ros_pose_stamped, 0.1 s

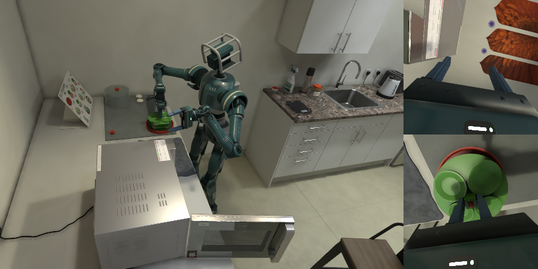R 357 -212 1010, -1 0 -100, -28 -96 0, 29. L 560 291 1308, 100 -2 -9, 9 -2 100, 88. Base. Camera 1120 1242 2056, -51 -63 -59, -82 56 11
right_pose: {position: {x: 0.3574, y: -0.2116, z: 1.0099}, orientation: {x: 0.990, y: -0.139, z: -0.003, w: 0.000}}
right_gripper: {position: 0.0289}
left_pose: {position: {x: 0.5599, y: 0.2911, z: 1.3084}, orientation: {x: 0.531, y: 0.513, z: 0.478, w: 0.476}}
left_gripper: {position: 0.0879}
base: {forward: 0.0000, left: 0.0000, turn_left: 0.000}

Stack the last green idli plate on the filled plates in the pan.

right_pose: {position: {x: 0.3578, y: -0.2116, z: 1.0097}, orientation: {x: 0.990, y: -0.140, z: -0.002, w: 0.000}}
right_gripper: {position: 0.0397}
left_pose: {position: {x: 0.5599, y: 0.2912, z: 1.3086}, orientation: {x: 0.531, y: 0.513, z: 0.478, w: 0.476}}
base: {forward: 0.0001, left: 0.0002, turn_left: 0.000}
